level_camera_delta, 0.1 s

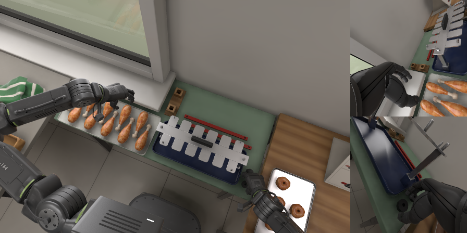R 258 1050 117, 0 100 0, -4 0 100, 42, tips 13 12 104, 20 66 106, 5 67 106, -9 34 56, -18 33 50. L -201 872 382, 0 100 0, -84 0 -54, 42, tips 12 -12 104, 20 -66 106, 5 -67 105, -8 -34 56, -18 -33 51. Base. Camera 1839, -2 93 35, 100 2 0

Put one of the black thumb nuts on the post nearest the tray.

R499515500500500500501i500500500r500500499l499500500 L500500500500500500499t500500500i500501499m500500500r500499500l500500500 B500500500
